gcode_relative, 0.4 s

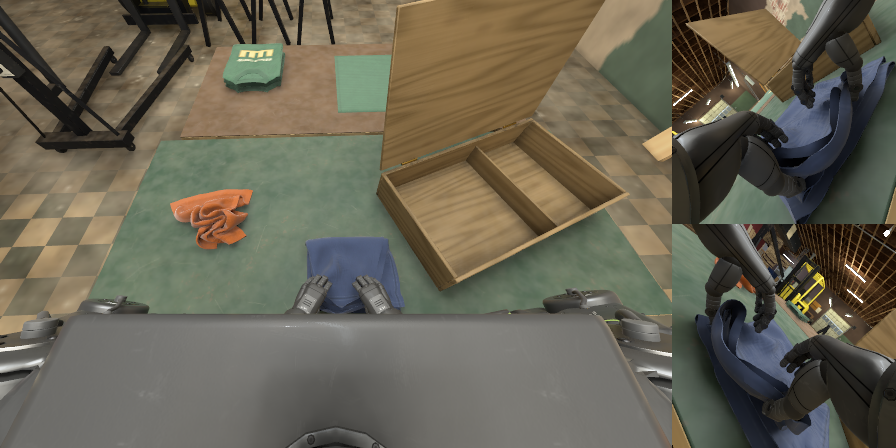R 231 -70 46, 31 15 -94, 84 42 34, 49, tips 13 9 104, 17 70 105, 3 70 105, -11 70 103, -23 72 92. L 231 37 45, 31 -16 -94, -84 43 -34, 49, tips 12 -8 104, 18 -70 105, 3 -70 105, -11 -70 102, -23 -72 92. Base. Head 0 62. Camera 115 0 682, 47 0 -88, 0 -100 0

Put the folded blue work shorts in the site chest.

T1 G91 G1 X-31.0 Y-4.2 Z0.0 A0.0 B0.0 C0.0 S48.2
T2 G91 G1 X-31.8 Y4.7 Z0.2 A0.0 B0.0 C0.0 S48.8
